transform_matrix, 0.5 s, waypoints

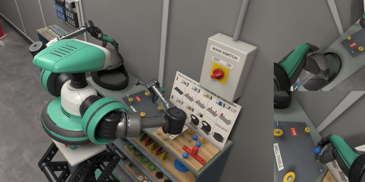R 541 12 95, 0 -1 -100, 88 47 0, 20, tips 15 28 124, 24 64 125, 7 62 125, -10 43 56, -22 42 51. L 464 379 311, -1 1 -100, -99 16 1, 96, tips 15 12 123, 21 -106 124, 4 -106 125, -13 -107 122, -28 -104 102. Base. Camera -300 -809 1095, 50 60 -62, 76 -65 0
right matrix: -0.468 0.884 -0.003 0.541 0.884 0.468 -0.005 0.012 -0.003 -0.005 -1.000 0.095; gripper: 0.020; thumb: 0.015 0.028 0.124; index: 0.024 0.064 0.125; middle: 0.007 0.062 0.125; ring: -0.010 0.043 0.056; little: -0.022 0.042 0.051
left matrix: -0.162 -0.987 -0.008 0.464 -0.987 0.162 0.007 0.379 -0.006 0.009 -1.000 0.311; gripper: 0.096; thumb: 0.015 0.012 0.123; index: 0.021 -0.106 0.124; middle: 0.004 -0.106 0.125; ring: -0.013 -0.107 0.122; little: -0.028 -0.104 0.102
base: 0.000 0.000 0.000

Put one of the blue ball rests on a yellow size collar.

right matrix: -0.612 0.791 0.000 0.588 0.791 0.612 0.001 0.125 0.001 0.001 -1.000 0.087; gripper: 0.005; thumb: 0.017 0.046 0.119; index: 0.022 0.053 0.122; middle: 0.006 0.055 0.122; ring: -0.011 0.043 0.056
left matrix: -0.162 -0.987 -0.008 0.464 -0.987 0.162 0.006 0.379 -0.005 0.009 -1.000 0.311
